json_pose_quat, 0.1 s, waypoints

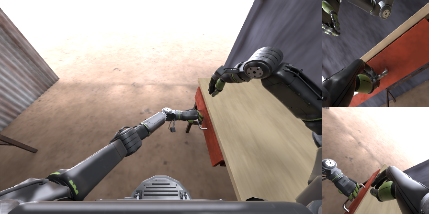R 486 -249 939, -1 0 -100, 99 16 0, 2, tips 15 39 124, 21 55 126, 4 56 125, -13 56 121, -28 58 109. L 473 -248 702, -2 -71 -70, 2 70 -72, 0, tips 15 -41 124, 21 -50 124, 4 -49 123, -13 -48 121, -28 -55 109. Base. Head 0 49. Camera 101 -2 1279, 66 0 -75, 0 -100 0
{"right": {"position": [0.486, -0.249, 0.939], "rotation": [0.003, -0.649, -0.761, 0.000], "gripper": 0.002, "thumb": [0.015, 0.039, 0.124], "index": [0.021, 0.055, 0.126], "middle": [0.004, 0.056, 0.125], "ring": [-0.013, 0.056, 0.121], "little": [-0.028, 0.058, 0.109]}, "left": {"position": [0.473, -0.248, 0.702], "rotation": [0.004, -0.010, -0.922, 0.388], "gripper": 0.000, "thumb": [0.015, -0.041, 0.124], "index": [0.021, -0.050, 0.124], "middle": [0.004, -0.049, 0.123], "ring": [-0.013, -0.048, 0.121], "little": [-0.028, -0.055, 0.109]}, "base": [0.000, 0.000, 0.000], "head": [0.000, 0.850]}

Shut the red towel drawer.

{"right": {"position": [0.485, -0.248, 0.939], "thumb": [0.015, 0.038, 0.125], "middle": [0.004, 0.055, 0.125]}, "left": {"position": [0.473, -0.249, 0.702], "rotation": [0.006, -0.007, -0.923, 0.385], "thumb": [0.018, -0.064, 0.114], "index": [0.020, -0.041, 0.120], "middle": [0.004, -0.047, 0.122], "ring": [-0.012, -0.048, 0.121], "little": [-0.027, -0.055, 0.109]}, "head": [0.000, 0.845]}
